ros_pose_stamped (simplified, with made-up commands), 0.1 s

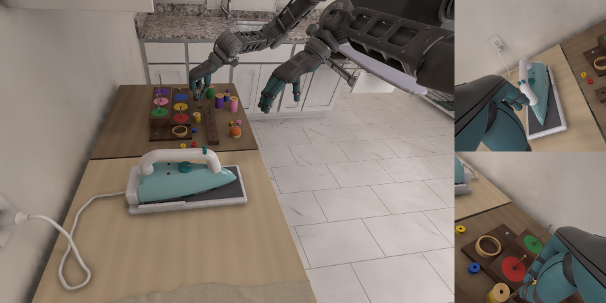R 516 -282 113, 10 -1 -99, 99 -9 10, 0, tips 15 38 124, 17 55 125, 7 44 69, -10 41 62. L 395 60 254, 0 0 -100, -100 0 0, 96, tips 15 12 123, 21 -106 124, 4 -106 125, -13 -107 122. Base. Camera 778 494 567, -34 -65 -68, -91 42 6
right_pose: {position: {x: 0.5156, y: -0.2816, z: 0.1133}, orientation: {x: 0.737, y: 0.674, z: 0.036, w: 0.037}}
right_gripper: {position: 0.0000}
right_thumb: {thumb_x: 0.0151, thumb_y: 0.0375, thumb_z: 0.1241}
right_index: {index_x: 0.0166, index_y: 0.0546, index_z: 0.1255}
right_middle: {middle_x: 0.0067, middle_y: 0.0436, middle_z: 0.0694}
right_ring: {ring_x: -0.0101, ring_y: 0.0414, ring_z: 0.0621}
left_pose: {position: {x: 0.3949, y: 0.0602, z: 0.2544}, orientation: {x: 0.705, y: -0.709, z: 0.003, w: 0.001}}
left_gripper: {position: 0.0960}
left_thumb: {thumb_x: 0.0150, thumb_y: 0.0120, thumb_z: 0.1231}
left_index: {index_x: 0.0210, index_y: -0.1057, index_z: 0.1242}
left_middle: {middle_x: 0.0040, middle_y: -0.1062, middle_z: 0.1253}
left_ring: {ring_x: -0.0125, ring_y: -0.1069, ring_z: 0.1216}
base: {forward: 0.0000, left: 0.0000, turn_left: 0.000}

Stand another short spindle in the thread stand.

right_pose: {position: {x: 0.5439, y: -0.3219, z: 0.1093}, orientation: {x: 0.737, y: 0.674, z: 0.036, w: 0.038}}
right_thumb: {thumb_x: 0.0153, thumb_y: 0.0406, thumb_z: 0.1232}
right_index: {index_x: 0.0171, index_y: 0.0512, index_z: 0.1243}
right_middle: {middle_x: 0.0067, middle_y: 0.0436, middle_z: 0.0693}
right_ring: {ring_x: -0.0100, ring_y: 0.0414, ring_z: 0.0620}
left_pose: {position: {x: 0.3951, y: 0.0602, z: 0.2545}, orientation: {x: 0.705, y: -0.709, z: 0.003, w: 0.001}}
base: {forward: 0.0000, left: -0.0001, turn_left: 0.000}
